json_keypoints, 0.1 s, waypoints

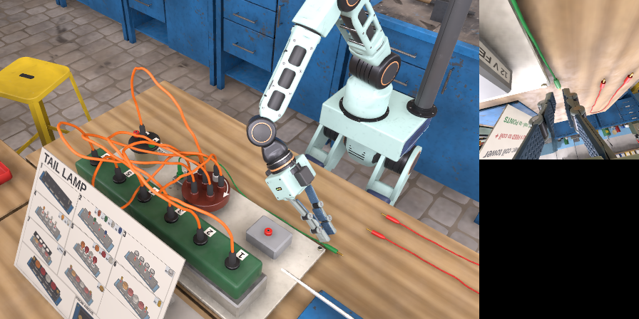R 488 162 55, -3 71 -71, -100 -4 0, 17. Base. Camera 1143 438 905, -57 -47 -68, -65 76 2
{"arm": {"points": [492.3, 77.2, 139.6, 506.8, 162.8, 54.7, 469.8, 161.2, 54.8]}, "base": [0.0, 0.0, 0.000]}

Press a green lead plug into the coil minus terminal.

{"arm": {"points": [488.7, 106.1, 117.2, 504.7, 191.3, 32.2, 467.7, 190.4, 32.4]}, "base": [0.0, 0.1, 0.000]}
